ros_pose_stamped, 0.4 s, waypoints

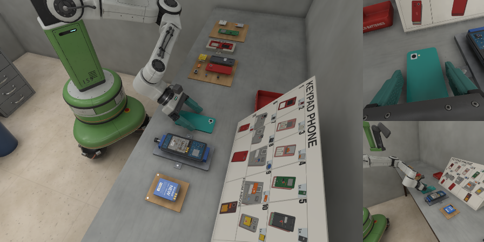R 804 205 22, 67 46 -58, 57 -82 0, 82. Base. Camera 1178 -112 618, -52 35 -78, 59 81 -2
pose: {position: {x: 0.8038, y: 0.2047, z: 0.0217}, orientation: {x: -0.848, y: -0.262, z: -0.439, w: 0.138}}
gripper: {position: 0.0821}
base: {forward: 0.0000, left: 0.0000, turn_left: 0.000}

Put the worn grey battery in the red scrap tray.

pose: {position: {x: 0.8254, y: 0.1682, z: 0.0717}, orientation: {x: -0.855, y: -0.266, z: -0.426, w: 0.131}}
gripper: {position: 0.0721}
base: {forward: 0.0001, left: 0.0003, turn_left: 0.000}
